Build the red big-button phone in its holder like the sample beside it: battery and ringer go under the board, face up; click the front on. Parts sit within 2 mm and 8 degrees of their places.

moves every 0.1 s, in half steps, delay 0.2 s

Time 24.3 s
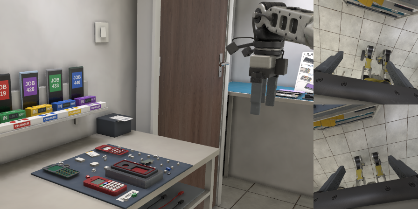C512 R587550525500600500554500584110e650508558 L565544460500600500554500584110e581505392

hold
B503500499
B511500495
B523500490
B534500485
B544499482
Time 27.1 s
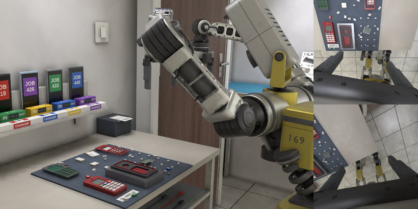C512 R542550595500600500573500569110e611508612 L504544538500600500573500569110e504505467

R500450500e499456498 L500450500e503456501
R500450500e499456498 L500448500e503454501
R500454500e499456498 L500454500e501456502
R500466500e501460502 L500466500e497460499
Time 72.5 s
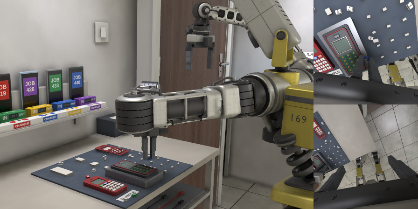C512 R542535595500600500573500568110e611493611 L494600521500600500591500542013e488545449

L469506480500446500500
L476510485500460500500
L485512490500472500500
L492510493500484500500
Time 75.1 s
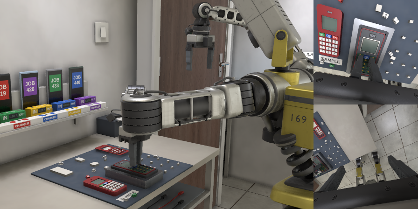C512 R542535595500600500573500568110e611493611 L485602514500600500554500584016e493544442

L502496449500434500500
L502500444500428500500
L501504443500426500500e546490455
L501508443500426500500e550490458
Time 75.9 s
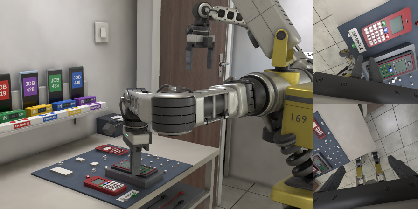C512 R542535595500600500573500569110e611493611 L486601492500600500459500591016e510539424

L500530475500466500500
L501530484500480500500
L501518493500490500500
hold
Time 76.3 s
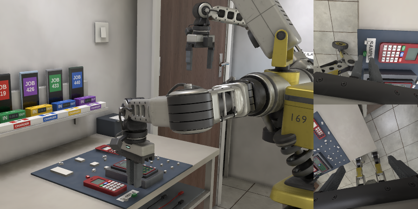C512 R542535595500600500573500568110e611493611 L486607484500600500428500569016e517537420

L500500500
hold
L500502500
L500506500
L498512501
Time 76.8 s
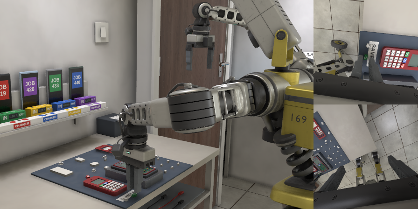C512 R542535595500600500573500568110e611493611 L486609483500600500425500566016e518536420

L500514500
L500512500
L501508502
L501506502
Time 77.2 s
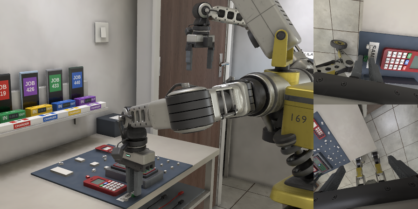C512 R542535595500600500573500568110e611493611 L486611483500600500425500566016e517536420

L500504500
hold
hold
L500500500500500500492
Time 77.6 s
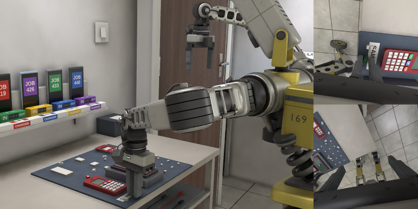C512 R542535595500600500573500569110e611493611 L486613483500600500425500566016e516536421

hold
hold
L500500500500500500497
hold
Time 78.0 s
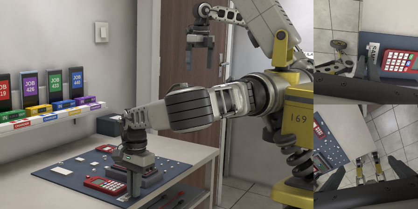C512 R542535595500600500573500569110e611493611 L486613483500600500425500566008e516536421

hold
L500498500
L500492500
L501486502
L500474504
L498462513500498500500
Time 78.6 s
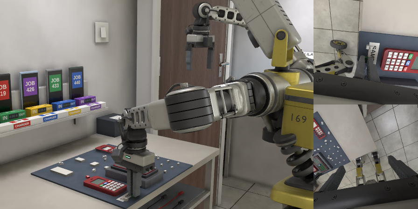C512 R542535595500600500573500569110e611493611 L486612483500600500425500566007e517536421

L495456534500496500500
L492456558500492500500
L488466581500490500500
L488478592499488498500
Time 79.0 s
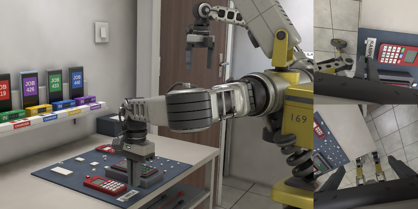C512 R542535595500600500573500568110e611493611 L486605487500600500424500565007e515537421

L488492585500488500500
L489502569500490500500
L493512547500494500500
L497514529
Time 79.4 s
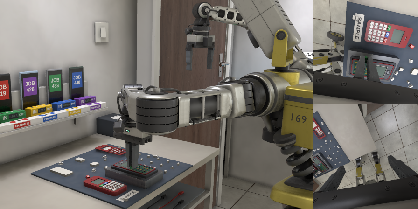C512 R542535595500600500573500568110e611493611 L484599504500600500419500558007e499541434

L499510512
hold
hold
hold
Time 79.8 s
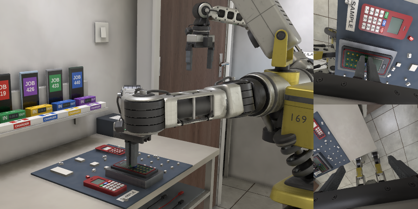C512 R542535595500600500573500569110e611493611 L483602512500600500417500556007e494544440

L497502499
L496506500
L497508499
L502506499
L503504501
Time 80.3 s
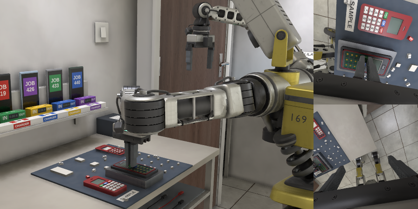C512 R542535595500600500573500569110e611493611 L482602511500600500417500556007e494544440

L503504501
L500504500
L500504500
hold
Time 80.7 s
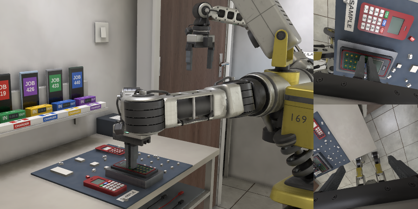C512 R542535595500600500573500568110e611493611 L482603512500600500417500556007e494544440

L500502500
hold
hold
L500500500500498500504
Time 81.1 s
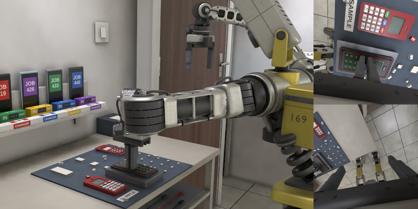C512 R542535595500600500573500568110e611493611 L482604512500600500417500556007e494544440

hold
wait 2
L500498500
L500492500
L500486500500504500504
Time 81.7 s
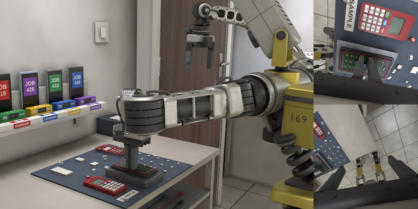C512 R542535595500600500573500568110e611493611 L482604512500600500417500555011e494544440

L491484500500516500500
L482484500500530500500
L471488502500544500500
L464492501500556500500
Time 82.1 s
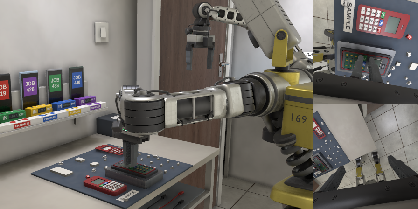C512 R542535595500600500573500568110e611493611 L482602511500600500419500559015e494544440

L460494501500564500500
L458496502500570500500
L455500501501572502500
L455502501501572502500
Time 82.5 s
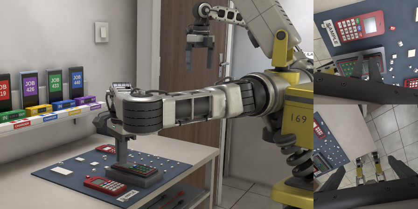C512 R542535595500600500573500569110e611493611 L473599512500600500454500589015e493544442

L457504500500572500500e490498512
L457504500500574500500e489498513
L455506501501574502500e488498515
L455510501499572503500
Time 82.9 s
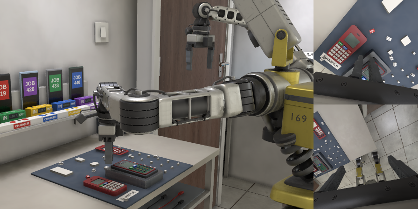C512 R542535595500600500573500569110e611492612 L464600512501600500505500600015e491544444

L455514501498572501500
L458518502500570500500
L462520502500562500500
L470524500501552502500
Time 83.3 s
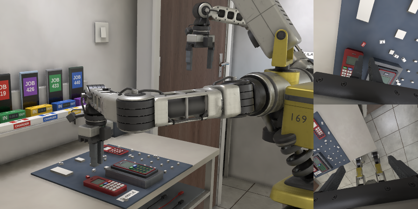C512 R542535595500600500573500568110e611493612 L454602512500600500556500583015e489545448

L479526500501536502500
L487526500500520500500
L494518501500510500500
hold
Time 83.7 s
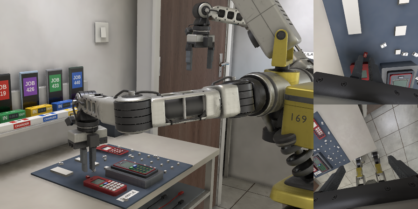C512 R542535595500600500573500569110e611493612 L449607512500600500580500560015e487546451

hold
hold
L502506499
L502512499
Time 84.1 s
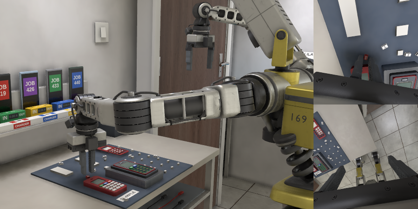C512 R542535595500600500573500569110e611493612 L448609512500600500582500558015e487547452

L500514500
L500512500
L500510500
L500506500
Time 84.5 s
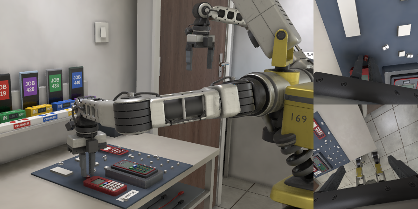C512 R542535595500600500573500569110e611493612 L448611512500600500581500558015e487547452

hold
L500500500500500500493
hold
L500500500500500500497
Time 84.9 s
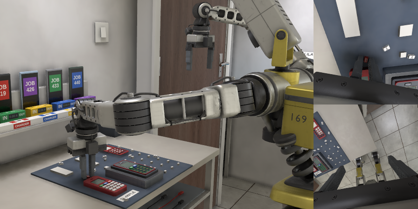C512 R542535595500600500573500569110e611493612 L448612512500600500581500558013e487547452

hold
hold
L500494500
L503484501
L507472501500504500500
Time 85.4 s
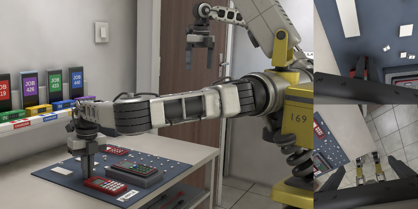C512 R542535595500600500573500568110e611493612 L448612512500600500581500558007e487547452

L514464501500512500500
L532460506500530500500
L549460511500546500500
L563468512498558501500
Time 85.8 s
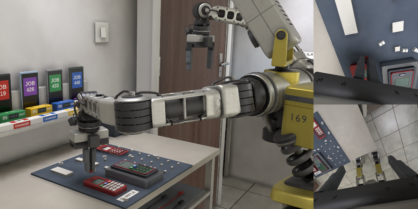C512 R542535595500600500573500568110e611493612 L451606513500600501585500553007e487546451

L572476512498564501500
L576484512499568498500
L576490512499568498500
L576498512499568498500
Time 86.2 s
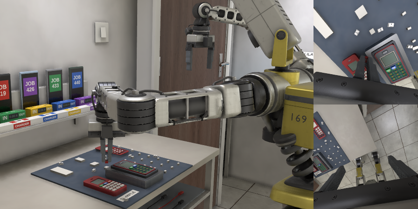C512 R542535595500600500573500568110e611493612 L465600515499600500599501511007e489545447

L572502512500564500500
L562506510502554499500
L549508508501544497500
L535512506499530498500
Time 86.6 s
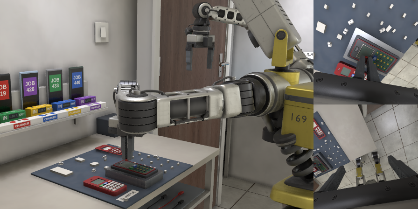C512 R542535595500600500573500568110e611493611 L480599518499600500593501463007e490545446

L521514505500520500500
L510510502
hold
hold
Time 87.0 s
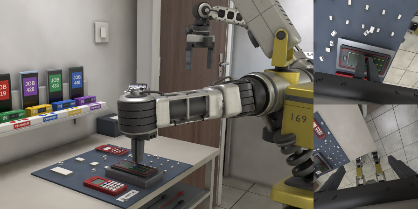C512 R542535595500600500573500569110e611493611 L487602519500600500583500445007e490545447

hold
hold
hold
L498498501
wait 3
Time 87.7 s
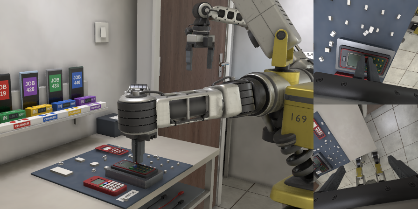C512 R542535595500600500573500568110e611493612 L487602519500600500583500445007e490545446

L500504500
L501506497
L501508497
L501508502
L499506503
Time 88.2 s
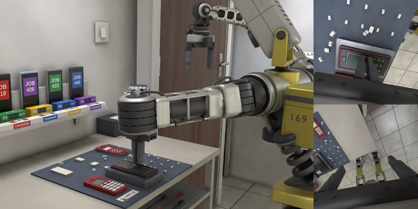C512 R542535595500600500573500568110e611493612 L487602518500600500583500445007e490545446

hold
L500502500
L500504500
L500504500
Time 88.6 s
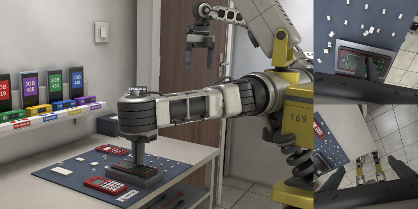C512 R542535595500600500573500568110e611493612 L487603519500600500583500445007e490546447

hold
hold
L500500500
L500498500
L500496500
